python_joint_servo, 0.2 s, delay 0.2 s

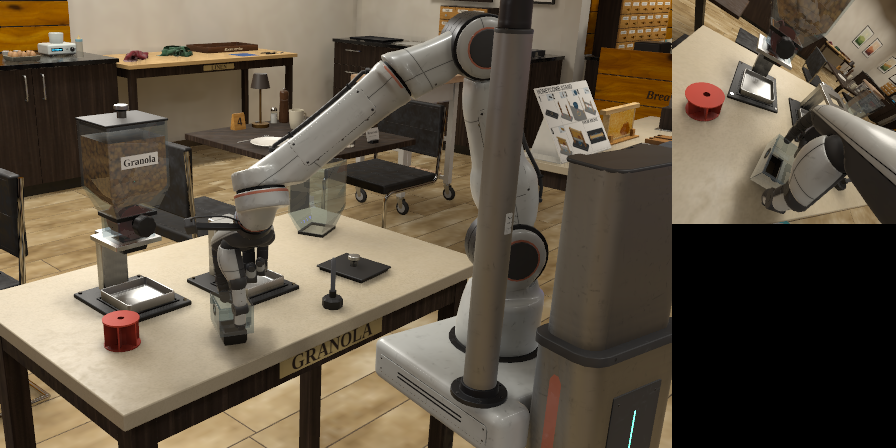R joints -67 7 122 -64 63 92, 362 384 918, 0 -1 -100, 98 -21 0, 64, tips 21 8 177, 21 126 178, 9 62 105, -14 57 94, -30 55 85. Torso joints 473. Camera -812 937 1506, 79 -53 -31, -55 -84 3
arm.servo_j([-1.167, 0.127, 2.130, -1.121, 1.100, 1.602])
arm.gripper.move(0.064)
arm.move_thumb(0.021, 0.008, 0.177)
arm.move_index(0.021, 0.126, 0.178)
arm.move_middle(0.009, 0.062, 0.105)
arm.move_ring(-0.014, 0.057, 0.094)
arm.move_little(-0.030, 0.055, 0.085)
torso.move(0.473)

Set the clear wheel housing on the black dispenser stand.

arm.servo_j([-1.166, 0.128, 2.130, -1.121, 1.099, 1.603])
arm.gripper.move(0.054)
arm.move_thumb(0.022, 0.016, 0.177)
arm.move_index(0.021, 0.119, 0.178)
arm.move_middle(0.008, 0.062, 0.105)
arm.move_ring(-0.014, 0.058, 0.094)
